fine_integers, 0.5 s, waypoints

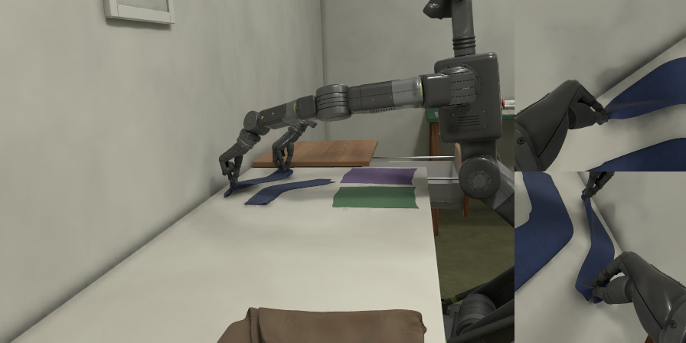R 667 -51 821, 0 0 -100, 71 70 0, 0, tips 14 39 125, 23 50 125, 7 52 125, -10 42 57, -22 41 51. L 741 229 834, -1 0 -100, -99 -15 1, 0, tips 15 -42 126, 17 -55 126, 6 -45 63, -10 -43 56, -22 -42 51. Base. Camera -72 1718 1227, 43 -88 -21, -90 -42 -7
66708,-5051,82115,12084,28979,47,0,1392,3913,12532,2256,4981,12550,718,5238,12541,-976,4188,5652,-2187,4124,5130,74140,22945,83443,23823,-20430,-75,0,1480,-4198,12570,1656,-5450,12646,635,-4544,6306,-1013,-4262,5572,-2196,-4196,5119,0,0,0

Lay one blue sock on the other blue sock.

66707,-4769,83406,12092,28983,-5,0,1970,7812,10463,1866,3154,11668,420,3496,11540,-984,4207,5628,-2149,4107,5146,74140,22940,83400,23803,-20522,89,0,1990,-8370,10514,2361,-1680,10524,637,-4538,6275,-1064,-4207,5622,-2158,-4194,5127,-4,-13,-1
